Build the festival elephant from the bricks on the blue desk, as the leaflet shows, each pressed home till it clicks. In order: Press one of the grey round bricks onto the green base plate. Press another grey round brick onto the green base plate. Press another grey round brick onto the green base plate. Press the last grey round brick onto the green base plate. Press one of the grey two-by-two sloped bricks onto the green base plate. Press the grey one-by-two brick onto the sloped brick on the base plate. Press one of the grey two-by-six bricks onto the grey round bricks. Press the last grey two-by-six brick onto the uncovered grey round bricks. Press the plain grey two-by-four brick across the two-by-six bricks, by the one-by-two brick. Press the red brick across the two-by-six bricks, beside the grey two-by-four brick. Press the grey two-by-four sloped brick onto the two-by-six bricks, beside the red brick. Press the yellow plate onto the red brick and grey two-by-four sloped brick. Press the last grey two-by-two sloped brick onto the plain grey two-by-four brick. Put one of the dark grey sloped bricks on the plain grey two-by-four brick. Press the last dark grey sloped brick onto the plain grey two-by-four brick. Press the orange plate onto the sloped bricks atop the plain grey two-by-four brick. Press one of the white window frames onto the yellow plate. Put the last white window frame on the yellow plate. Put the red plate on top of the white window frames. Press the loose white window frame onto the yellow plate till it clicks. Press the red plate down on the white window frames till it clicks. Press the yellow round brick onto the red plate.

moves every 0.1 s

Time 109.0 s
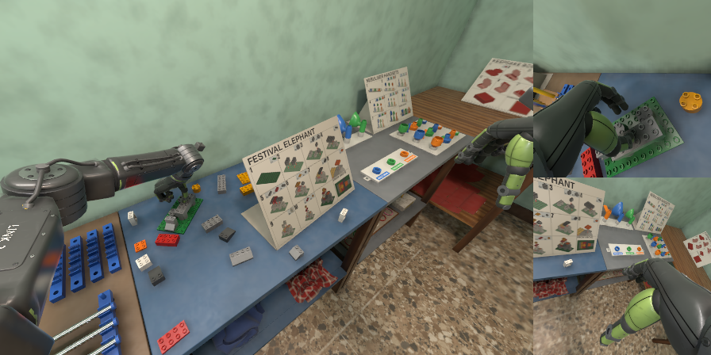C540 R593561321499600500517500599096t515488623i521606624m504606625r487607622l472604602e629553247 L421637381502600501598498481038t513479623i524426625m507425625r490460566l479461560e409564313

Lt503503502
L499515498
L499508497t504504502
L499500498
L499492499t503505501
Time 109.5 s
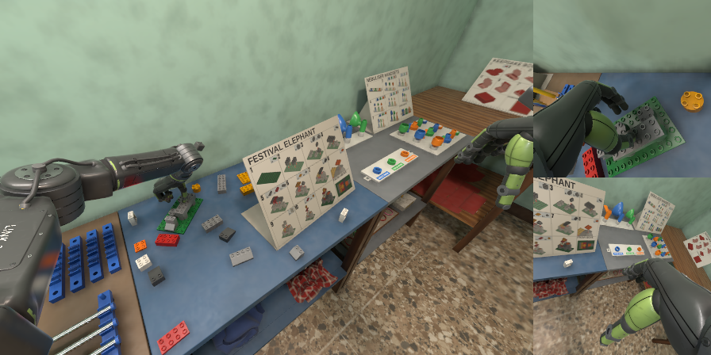C540 R593561321500600500517500599096t515488623i521606624m504606625r487607622l472604602e630553246 L421637380502600500598498481039t515480625i524426625m507425625r490460566l479461560e409564312

L500488499
Lt500501500
L500496497t498498499
hold
hold
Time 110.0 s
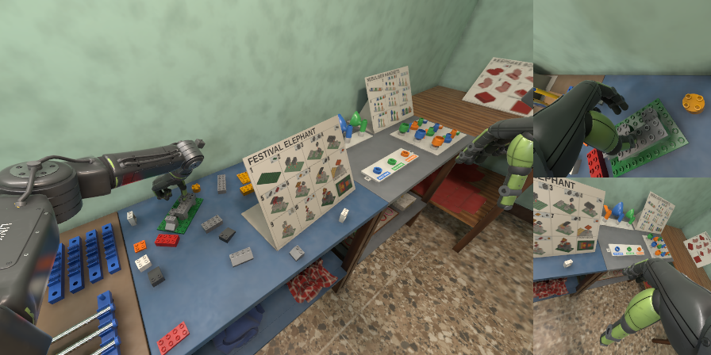C540 R594561321500600500517500599096t515488623i521606624m504606625r487607622l472604602e630553245 L421634379500600500598500481041t516482625i524426625m507425625r490460566l479461560e409562312

hold
hold
hold
hold
L501490500500501500500t500512500i500487500m500488500
L503482503500504500500t500524500i500475500m500476500
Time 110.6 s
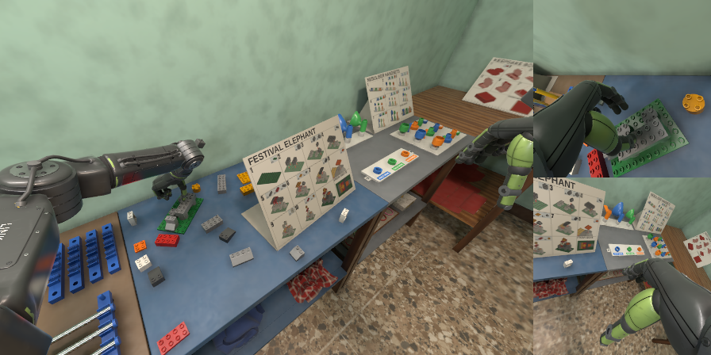C540 R594561321500600500517500599096t515488623i521606624m504606625r487607622l472604602e630553245 L421633379500600500598500481046t515484625i524423625m507422625r490460566l479461560e409562311

L507481507501509500500t500525500i500474500m500471500e501490502
L511487510500514500500t500518498e502491501
L515493514500517500500t500510498i500494499e506494503
L516496515500518500500i500497499
L515499515500518500500
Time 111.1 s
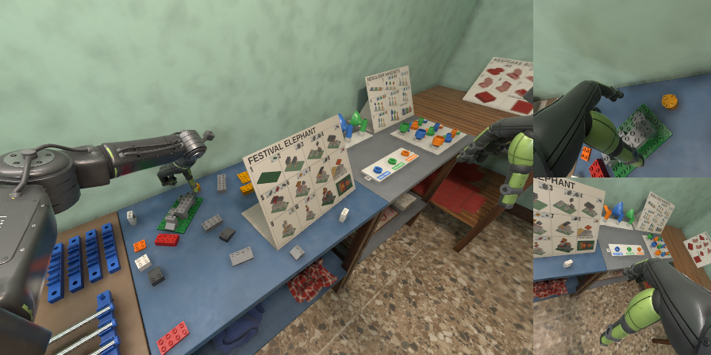C540 R594560321500600500517500599096t515488623i521606624m504606625r487607622l472604602e630552245 L427626386500600500590500457096t515512623i524397625m507394625r490460566l479461560e410557313

L516500516501519500500
L516500515501519500500
L515500515500518500500
L515500515500518500500
L516501515501519499500
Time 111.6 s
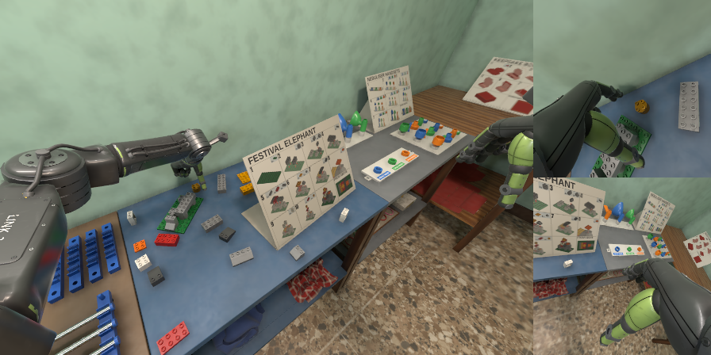C540 R594560321500600500517500599096t515488623i521606624m504606625r487607622l472604602e630552245 L436627395499600499570500429096t515512623i524395625m507394625r490460566l479461560e413559314

L516500515501519499500
L516500516501519500500
L516500516501518500500
L516501515500518500500
L515502515500518500500e514504505
